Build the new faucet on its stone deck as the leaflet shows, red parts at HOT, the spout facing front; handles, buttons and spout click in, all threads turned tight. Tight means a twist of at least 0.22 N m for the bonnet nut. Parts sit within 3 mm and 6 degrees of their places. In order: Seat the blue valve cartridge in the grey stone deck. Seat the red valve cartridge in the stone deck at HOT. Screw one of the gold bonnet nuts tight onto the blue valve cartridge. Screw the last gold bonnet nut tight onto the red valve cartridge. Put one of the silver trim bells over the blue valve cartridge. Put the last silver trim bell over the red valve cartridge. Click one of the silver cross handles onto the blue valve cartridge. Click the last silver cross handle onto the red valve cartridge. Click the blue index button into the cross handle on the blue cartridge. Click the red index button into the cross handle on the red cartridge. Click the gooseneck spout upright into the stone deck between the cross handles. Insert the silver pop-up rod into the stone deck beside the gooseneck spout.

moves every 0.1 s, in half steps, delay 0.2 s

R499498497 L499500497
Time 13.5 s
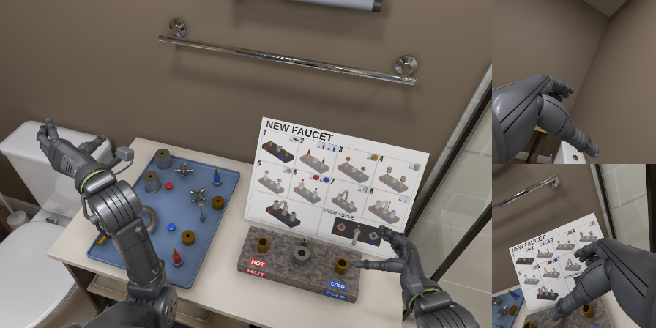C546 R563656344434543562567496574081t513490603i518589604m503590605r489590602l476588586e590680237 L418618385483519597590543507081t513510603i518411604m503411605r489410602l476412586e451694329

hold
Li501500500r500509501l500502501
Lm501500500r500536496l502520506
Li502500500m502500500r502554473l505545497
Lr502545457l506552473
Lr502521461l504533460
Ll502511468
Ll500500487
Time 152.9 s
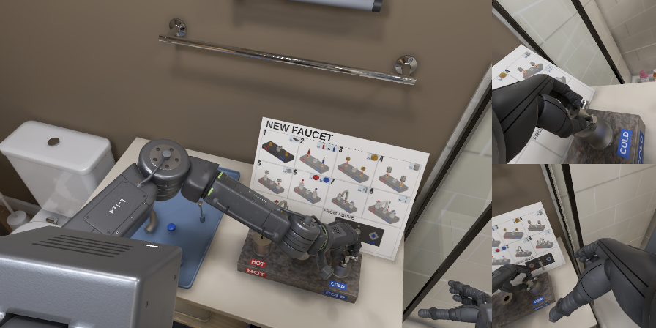C546 R586654317448565555581518556081t513490603i518589604m503590605r489590602l476588586e581641207 L560689359527596504415525453016t513476604i520447605m505446606r491464547l482465543e460628368

Lt501487496m500510495
L496496500t500494498i500502499m500505498
Lt500501500i500499500m500499500
L496494500
L498488499501500512500t500501500i500498500m500498500
L500484500501498522500t500502500i500498500m500498500
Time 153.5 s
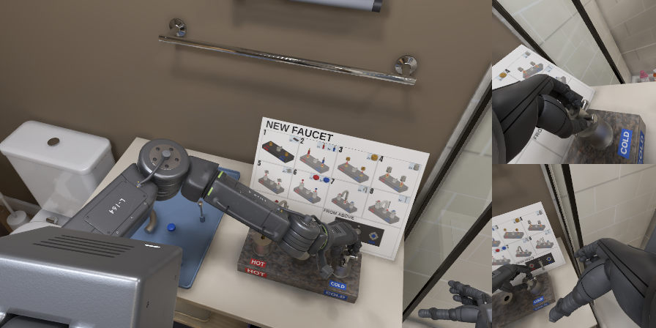C546 R586654317448565555581518556081t513490603i518589604m503590605r489590602l476588586e581641207 L560689360527596504415525453018t513477604i520447605m504446605r491464547l482465543e460628368

L503480499501498531500t500504500i500496500m500496500
L504480500502498534500t500503500
L504480500502498534500i500497500m500497500r500500501l500501503
L503480499502498534500i500498500r500502505
Lr500501504l501502503
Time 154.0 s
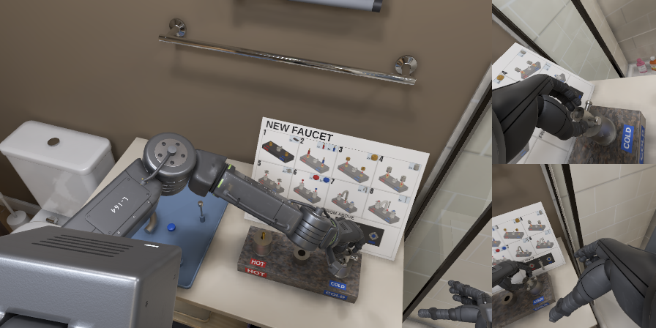C546 R586654317448565555581518556081t513490603i518589604m503590605r489590602l476588586e581641207 L560687360512599505413513453026t513480604i520442605m504441606r491464547l482465543e465621365

L498490499501500513500m501500499r500501506l501502503
hold
Lm501500500r500501504l500501502
Lr500500502
Lr500500501l500500501
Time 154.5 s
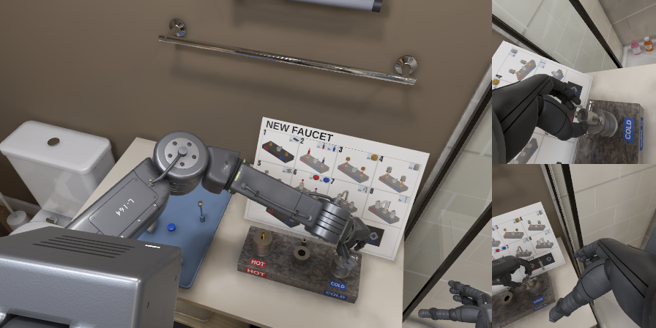C546 R586654317448565555581518556081t513490603i518589604m503590605r489590602l476588586e581641207 L560684360497600506412500452028t513481604i520440605m505440605r491466553l482468548e470616362

Lt500496500i500504500m500505500l500499501
hold
L496498498i500504500m500505500
Lt500497500i500505500m500505500
Lt500497500m500505500
Li500505500m500505500
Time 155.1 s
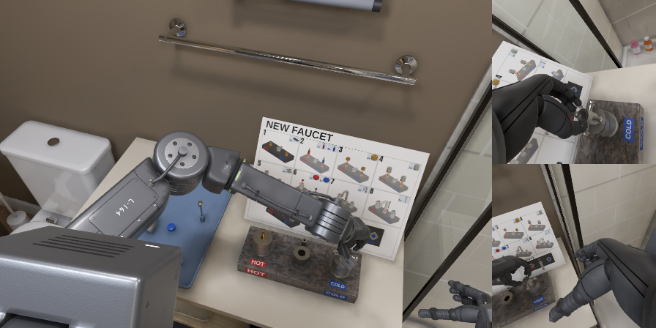C546 R586654317448565555581518556081t513490603i518589604m503590605r489590602l476588586e581641207 L560684360497600506412500452020t513478604i520444605m506445605r492466555l482467550e470616362

Lt499497500i500505500m500505500
Lt499497500i500505500
Lt500497500
Lt500496501
Lt500496500
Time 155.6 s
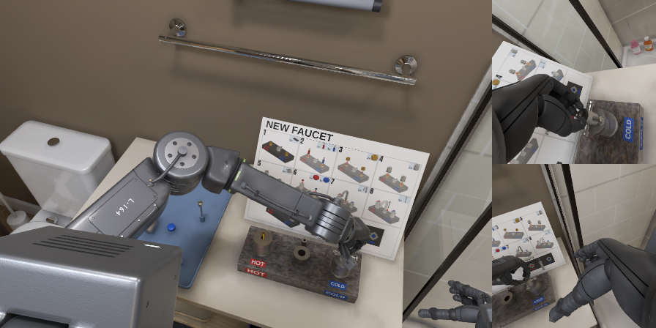C546 R586654317448565555581518556081t513490603i518589604m503590605r489590602l476588586e581641207 L560684360497600506412500452009t513474604i520451605m506452606r492466555l482467550e470616362

Lt500499500i499501500m500501500
L498502499t500498500i499500500m499500500
L498506499m499500500
L496510498m500499500
L496512498m501500500e506502496
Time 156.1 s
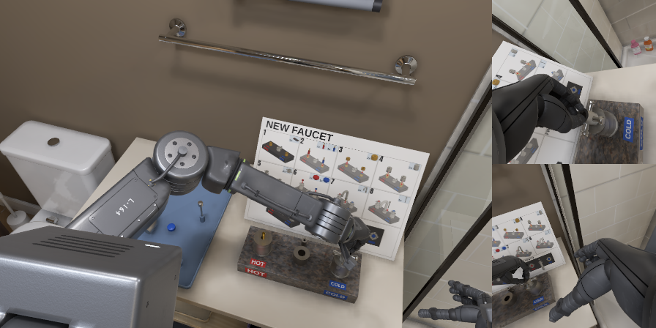C546 R586654317448565555581518556081t513490603i518589604m503590605r489590602l476588586e581641207 L560684360497600506412500452004t513470604i520453605m505453605r492466555l482467550e470616362

L496516498i501500500
L498520499i501500500
L498524499
L498528499
L497532501
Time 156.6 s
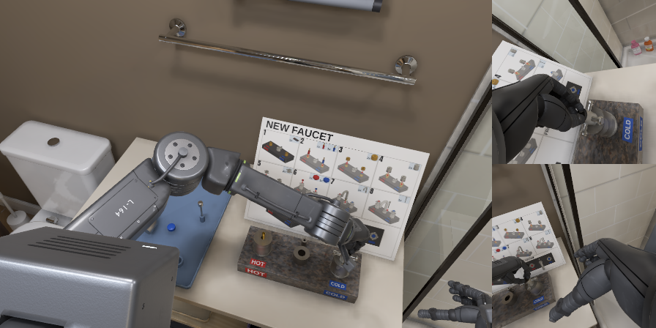C546 R585654317448565555581518556081t513490603i518589604m503590605r489590602l476588586e581641207 L560685360497600506412501452003t513469605i520453605m506453605r492466555l482467550e471616361

L497538501t500499500
L499502502500500500500
hold
hold
hold
